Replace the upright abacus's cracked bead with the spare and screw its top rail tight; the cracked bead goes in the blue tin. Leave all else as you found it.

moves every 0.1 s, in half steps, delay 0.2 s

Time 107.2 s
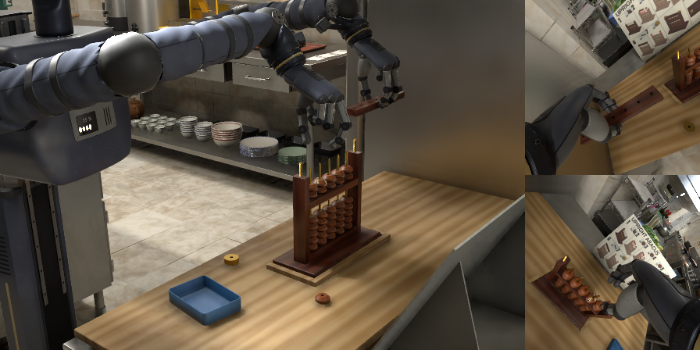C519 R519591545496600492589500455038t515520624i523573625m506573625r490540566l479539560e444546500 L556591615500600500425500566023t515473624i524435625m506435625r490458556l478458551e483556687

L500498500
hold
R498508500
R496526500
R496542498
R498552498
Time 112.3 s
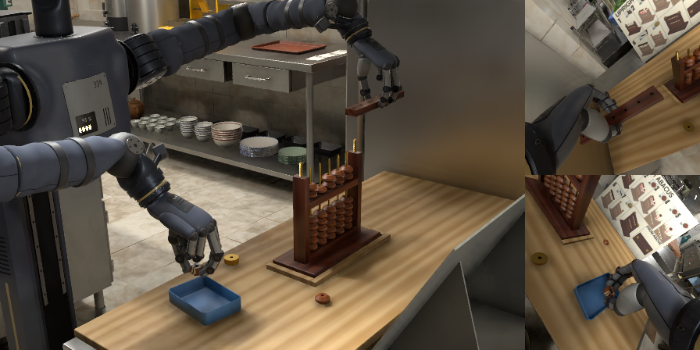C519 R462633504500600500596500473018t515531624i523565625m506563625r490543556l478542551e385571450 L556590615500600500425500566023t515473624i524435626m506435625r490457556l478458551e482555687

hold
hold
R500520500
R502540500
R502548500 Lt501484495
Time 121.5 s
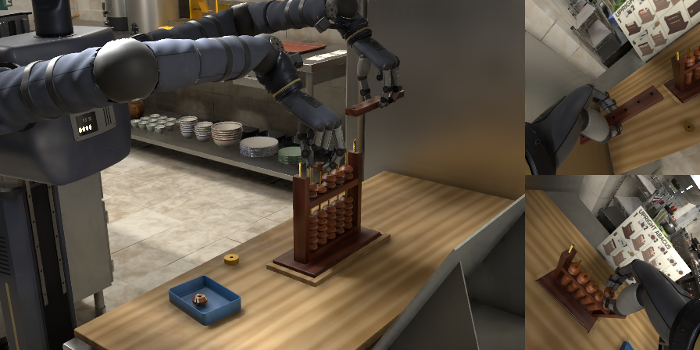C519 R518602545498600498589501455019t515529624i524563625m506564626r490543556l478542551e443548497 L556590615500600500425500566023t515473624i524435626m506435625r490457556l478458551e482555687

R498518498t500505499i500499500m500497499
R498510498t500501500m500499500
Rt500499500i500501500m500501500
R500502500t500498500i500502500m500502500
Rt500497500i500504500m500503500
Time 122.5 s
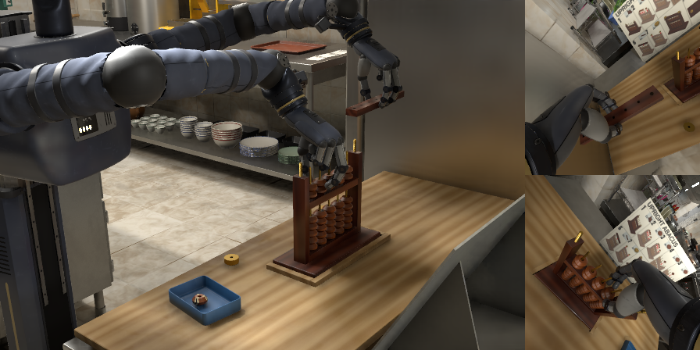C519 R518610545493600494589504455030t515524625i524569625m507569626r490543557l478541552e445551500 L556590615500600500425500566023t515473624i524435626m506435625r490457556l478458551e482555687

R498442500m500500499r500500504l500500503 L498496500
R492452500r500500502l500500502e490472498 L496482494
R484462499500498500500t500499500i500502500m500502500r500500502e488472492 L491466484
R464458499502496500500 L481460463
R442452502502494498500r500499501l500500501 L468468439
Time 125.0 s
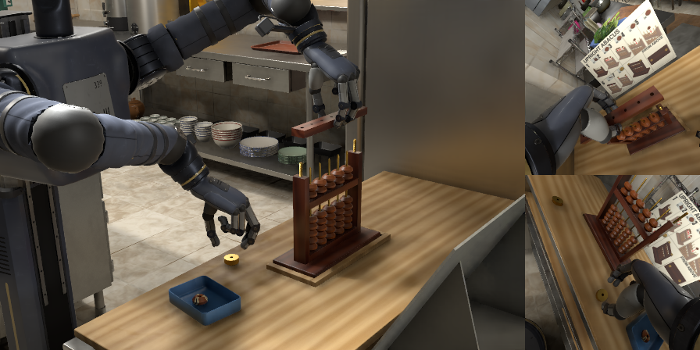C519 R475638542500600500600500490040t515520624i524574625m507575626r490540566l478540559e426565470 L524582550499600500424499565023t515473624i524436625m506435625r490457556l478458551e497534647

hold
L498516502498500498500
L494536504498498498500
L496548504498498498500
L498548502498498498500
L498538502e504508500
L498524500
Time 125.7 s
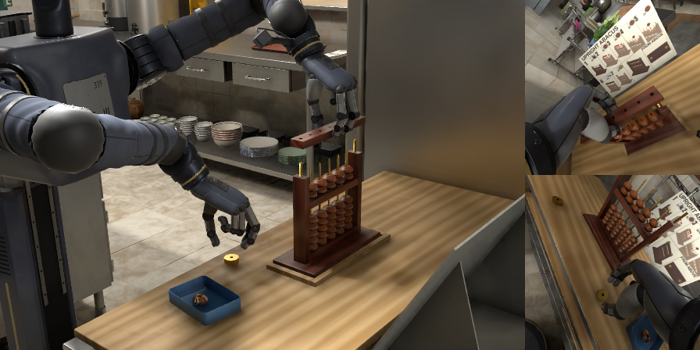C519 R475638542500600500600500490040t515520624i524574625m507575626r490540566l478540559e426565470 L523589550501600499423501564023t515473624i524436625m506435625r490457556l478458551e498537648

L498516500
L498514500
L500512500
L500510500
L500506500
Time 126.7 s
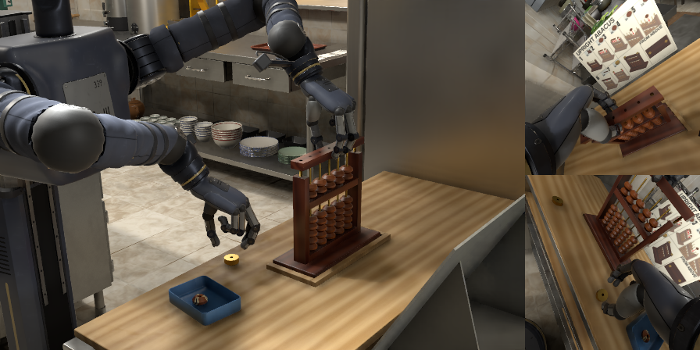C519 R475638542500600500600500490040t515520624i524574625m507575626r490540566l478540559e426565470 L523597550501600499423502564023t515473624i524436625m506435625r490457556l478458551e499539648

L500512500t500489497i500506498m500505498
Lt500496499i500502499m500502499
L498502502t500501500i500499500m500499500
L500502500t500502500i499498500m500498500
Lt500503500i500497500m500497500
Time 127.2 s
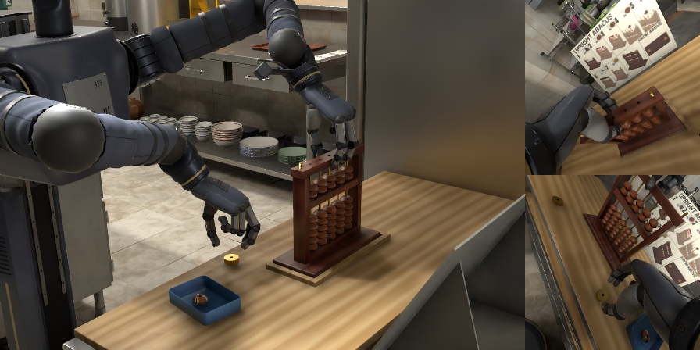C519 R475638542500600500600500490040t515520624i524574625m507575626r490540566l478540559e426565470 L523601550501600499423502564024t514474624i524436625m506435625r490457556l478458551e500541647

L500500500t500504500i500496500m500496500
L500496500t501508500i500490500m500491500r500502503l500502504
L498480500t501505500r500502506l500501503
L498466500r500500505l501502506
L502464502r500500503
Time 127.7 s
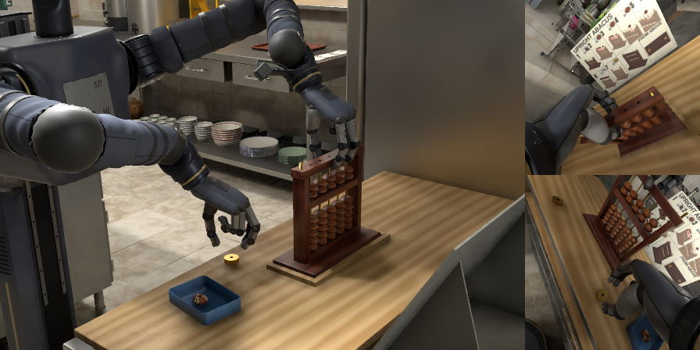C519 R475638542500600500600500490040t515520624i524574625m507575626r490540566l478540559e426565470 L523601551501600499423502564035t514479624i524430625m506429625r490458557l478459552e500541647

L506468508t500498500r500501505l501501505
L513472524500502500500t500493500i500502500m500502500l500500502e491490524
L517474543500506500500t500499500l500500502e488496544
L510472566500512500500t500495500i500503500m500503500e482508569
L495470580500516500500t500503500i500501500m500500501e475514585
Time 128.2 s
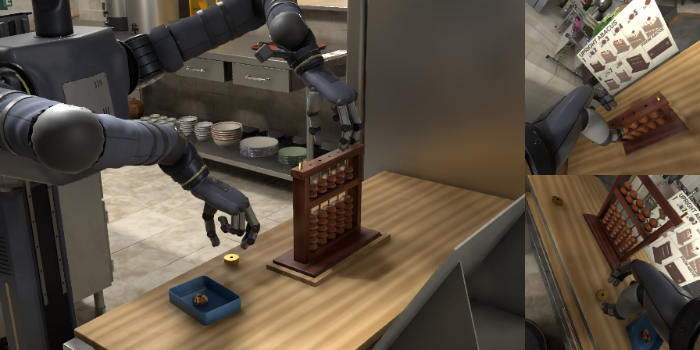C519 R475638542500600500600500490040t515520624i524574625m507575626r490540566l478540559e426565470 L525593553501600499423502564041t515480624i524424625m506424625r490460565l479461559e498539650

L481482589502520500500
L471502589502522500500m500499500
L473528585502524502500
L479550579502526502500
L488570566502526502500
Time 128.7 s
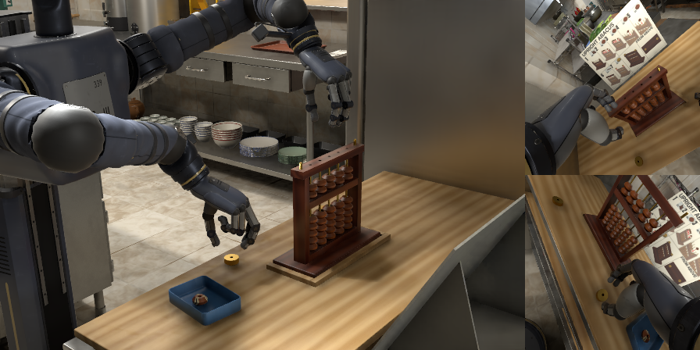C519 R475638542500600500600500490040t515520624i524574625m507575626r490540566l478540559e426565470 L523588572502600499433502574039t515480624i524426625m506426626r490460566l478461560e491544672

L498582556500526502500
L506588548500526502500
L511592542502526500500
L517594533502524500500e490520512
L521594527500522500500
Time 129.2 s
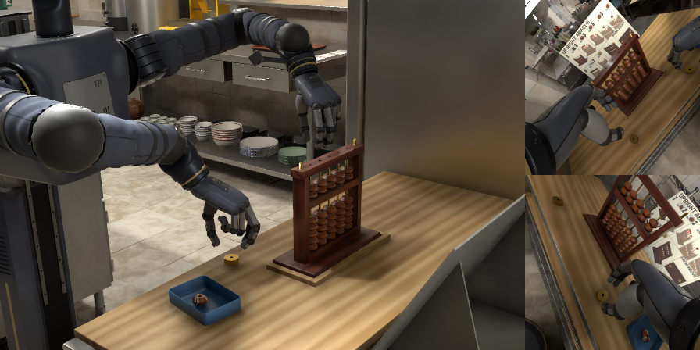C519 R475638542500600500600500490040t515520624i524574625m507575626r490540566l478540559e426565470 L519605590500600499452501588040t515481624i524426625m506425625r490460566l478461560e482559689

L523590521500520500500
L519586517500516500500
L514568512500510500500
L508546506
L502522502500502498500
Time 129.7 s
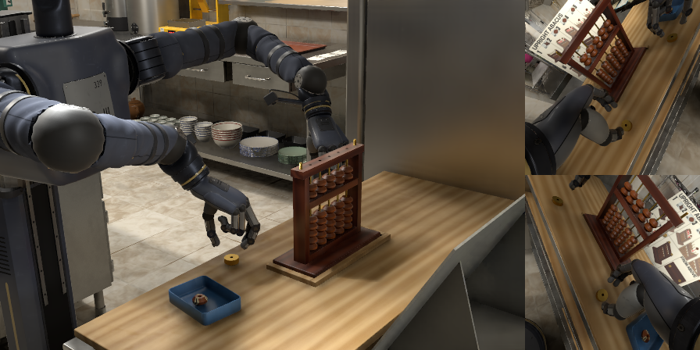C519 R475638542500600500600500490040t515520624i524574625m507575626r490540566l478540559e426565470 L524630598500600500472500596040t515481624i524426625m506425625r490460566l478461560e482564689

hold
hold
hold
hold
R500514500 L500514500
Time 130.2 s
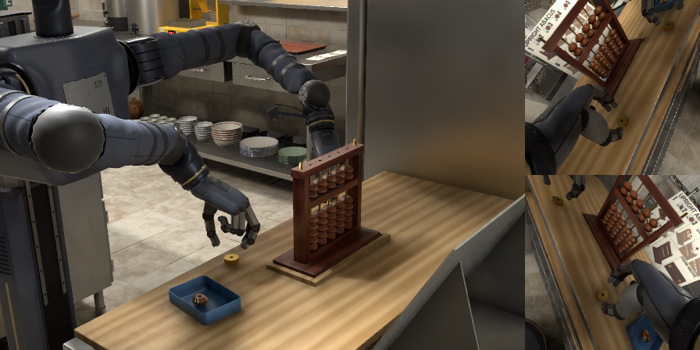C519 R475638542500600500600500490040t515520624i524574625m507575626r490540566l478540559e426565470 L525638599500600500475500597040t515481624i524426625m506425625r490460566l478461560e483566688

R500528500 L500528502
R500532500 L500534502
R500530500 L502530500
R498524500500500498500 L500524500
R498518500t500505500i500496500m500495500 L500518500t500496500i500503500m500504500
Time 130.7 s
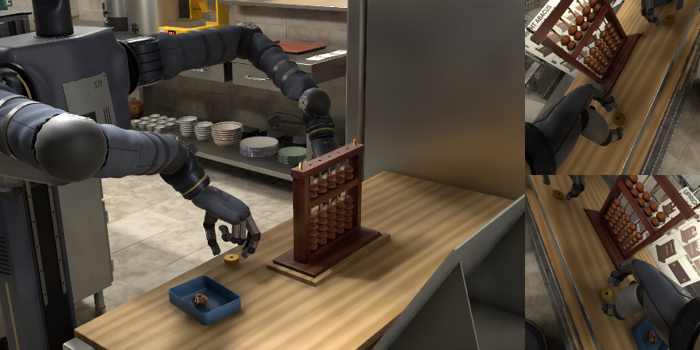C519 R475644542500600500600500490040t515520624i524574625m507575626r490540566l478540559e426569471 L525644600500600500475500597040t515481624i524426625m506425625r490460566l478461560e484567687

R500510500t500512500i500488500m500487500 L500510500t500488500i500511500m500512500
R500506500t500512500i500488500m500487500 L500504500i500511500m500512500
Rt500506500i500494500m500495500e504492504 Lt500490500i500511500m500511500
Rt501505498i499500499m500498498r500500499 Lt500502500i500502500m500500499
Rt501510497i499498499m499496497r500500497l501500498 Lt501496498m500502498
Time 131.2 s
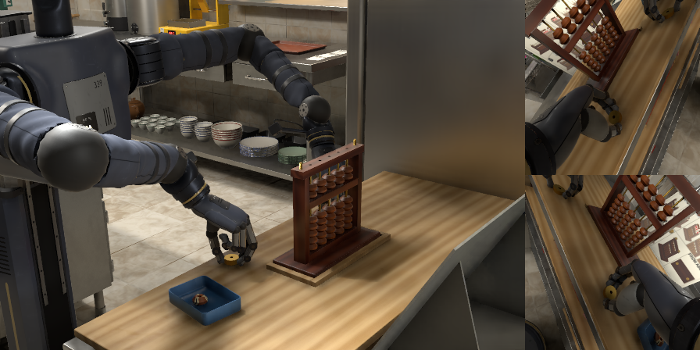C519 R475647542501600500600499490022t514528625i524564626m507565626r490540566l478540559e427572471 L526647600500600500475500597022t515472624i524435625m506435626r490460566l478461560e485568686

Rt502514496i499495498m499493497 Lt501489497i499503499m500504498r500500497l501500497
Rt501508498i500497499m500495498r500500497l501501497 Lt502485496i499505498m500507498
R500496500t501509498i500495499m500494498r500500497 L500498500i499506498r500500497
R500482500r500500497l501500498 L500482500i499507498m500508498r500500497l501499497
R500464500t500509498i499496499r500500497l500500498 L500464500
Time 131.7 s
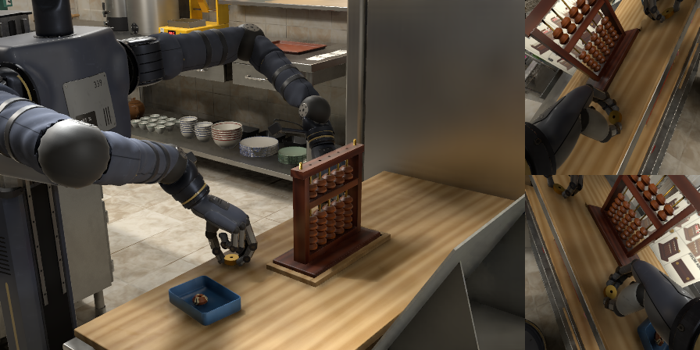C519 R475647542500600500600500490021t515529624i524565625m506565625r490540563l479540557e427571471 L526647600500600500475500597021t515471624i524436626m506436625r490460564l479461557e485568686

R500454500 L498452500t500487496m500507497r500500497e492486506
R498454500r500500497l500500498 L498454500502500502500r500499497l500500498
R500470500 L500472500
Rr500501497l500501498 Lr500499497l500500498
L500498500
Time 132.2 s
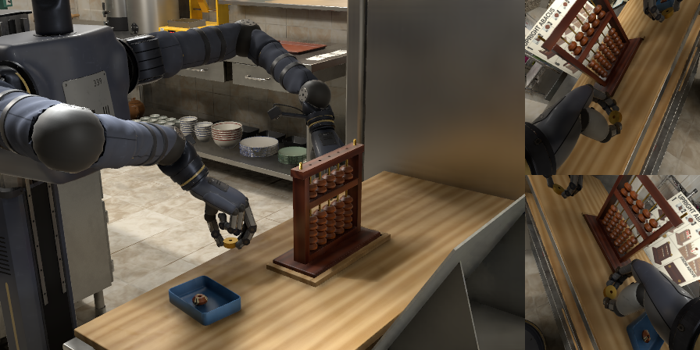C519 R475638542501600500600499490021t515529624i523565625m506565625r490540559l479540554e426565471 L525638600500600500475500597020t515471624i524436625m506436625r490460559l479460554e483565688

hold
Rr499501499l500501498 Lt501487497r500499499l500499499
hold
R500496500 L500498498
R500478500500492500500t499509497r500502499 L502482496500494500500r499499499l500499499
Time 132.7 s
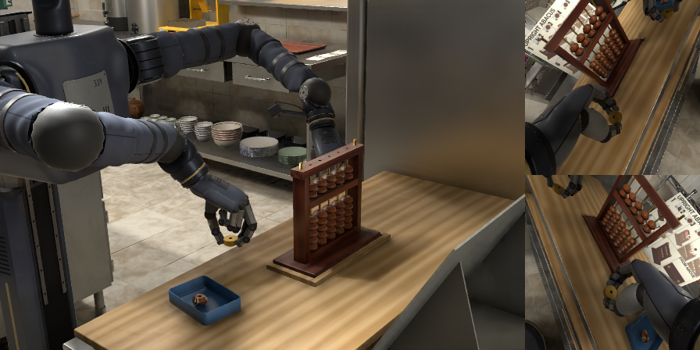C519 R475637542501600500600500490021t515529624i523565625m506565625r490541557l478541552e426564470 L525637600500600501475499597020t515471624i524436625m506436625r490459557l479460552e483565688

R504456500500482500500 L502462494500484500500
R510436502500464500500 L502446486500466498500
R516422501500446502500 L503438478500450498500
R520418499500436502500e457432485 L507438474500440500500
R522422497500432500500t501511497i500496499e462440489 L509442472500438500500e515472479
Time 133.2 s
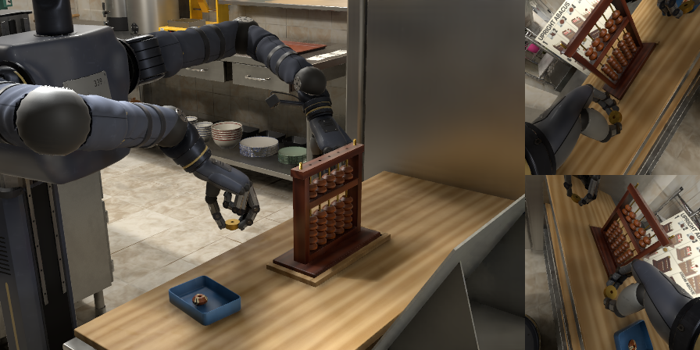C519 R476629542500600500600500505021t514529624i523564625m506565625r490543555l478542550e423558468 L526630598500600501463499593020t515472624i524436625m506436625r490458556l478458551e482564689

R524430495500434498500t501513497i500495499m500493498 L509446476500438500500
R524434491502436500500 L509448478500440500500
R524440489502436500500e496526490 L509452480500440500500
R528442487500436500500i499494498e514548496 L509452482500440500500
R531446483500434500500e530544509 L509452484500438500500
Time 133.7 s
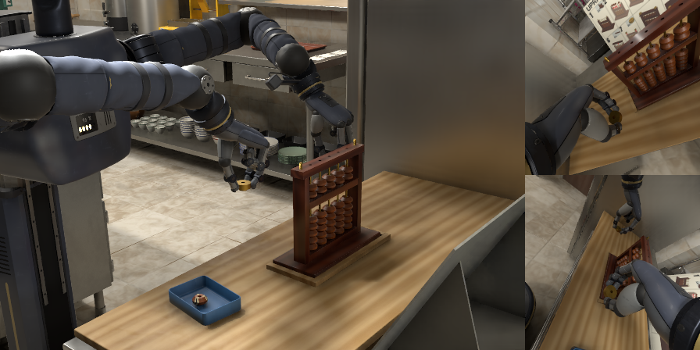C519 R483607541500600499576501565021t514530624i524564625m506565626r490543555l478542550e414546465 L529614591500600500416500554020t515472624i524437625m506436625r490458556l478458551e486557684

R537444483500432500500e545530524 L509450484500436500500e528454437
R545448482500430500500e561520542 L509452484500436500500e526452431
R555452482500430500500e574510561 L509452482500436500500e523454425
R561460484500436500500t502513496i499495499e579502575 L511454478500440502500e519458423
R566472486500446500500e577494587 L511460474500444502500e517462421
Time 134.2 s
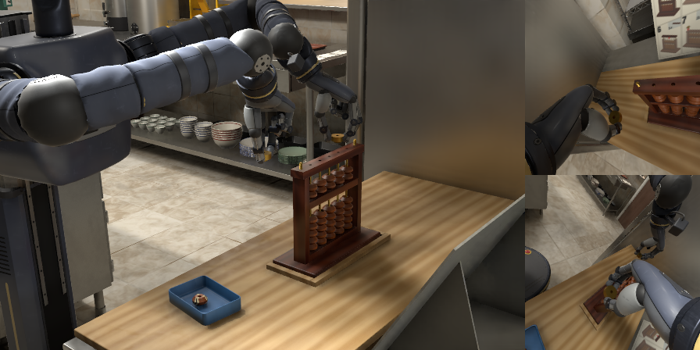C519 R493592537500600500523500597020t514529624i524564625m506565626r490543555l478542550e423555469 L531600587501600500400501498020t515472624i524437625m506436625r490458556l478458551e494546669

R560484488500458500500 L511462470500444500500
R544500490498474500500 L511462460502442500500
R528510493498488498500 L510466448502440500500e506470392
R512506494498496498500t501511497 L512476440500444500500e494464386
Rt501508498i499496499m500494498 L510486442500454500500e484464396
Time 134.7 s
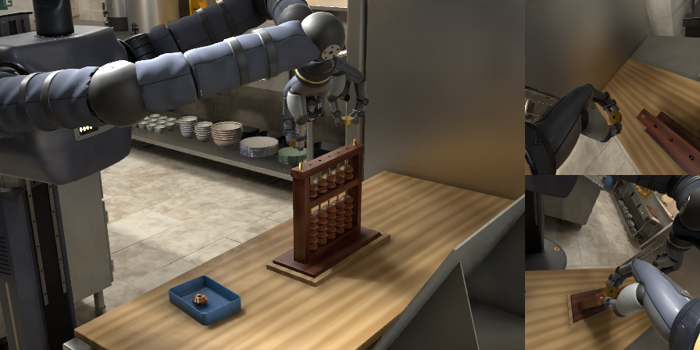C519 R508588534499600501484499599020t514530624i524565625m506565626r490543555l478542550e441555491 L535589578500600500416500446020t515472624i524437625m506436625r490458556l478458551e499537647

L507500458500472500500e487478426
L503508476500488498500e495494458
L502508492
hold
hold
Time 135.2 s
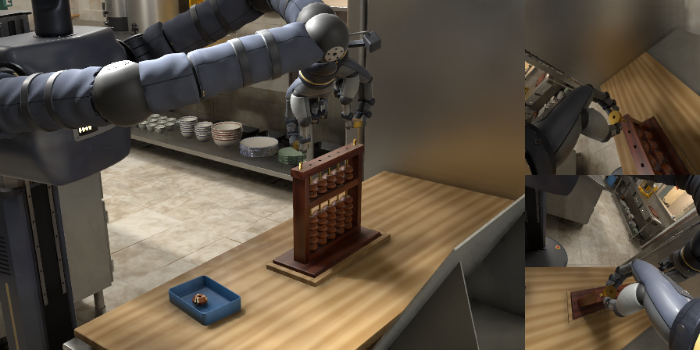C519 R509588533500600500483500598021t515529624i524565625m507565626r490543555l478542550e442555493 L537588567501600500436501423020t515472624i524437625m506436625r490458556l478458551e497530624

R500500500 L500498500500500500500
hold
hold
hold
R498516500 L498516502
